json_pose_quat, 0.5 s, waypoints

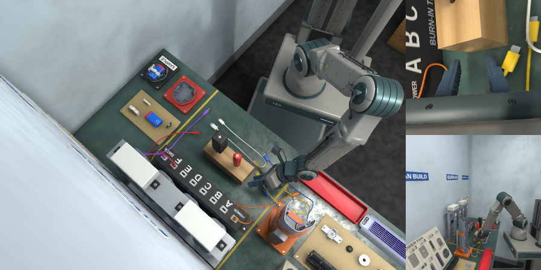R 489 -48 43, 31 -64 -70, -76 28 -58, 35. Camera 804 -52 1351, -30 -17 -94, -37 93 -5
{"arm": {"position": [0.489, -0.048, 0.043], "rotation": [0.031, 0.464, -0.798, 0.383], "gripper": 0.035}}

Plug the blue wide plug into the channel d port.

{"arm": {"position": [0.484, -0.063, 0.043], "rotation": [0.026, 0.459, -0.802, 0.382]}}
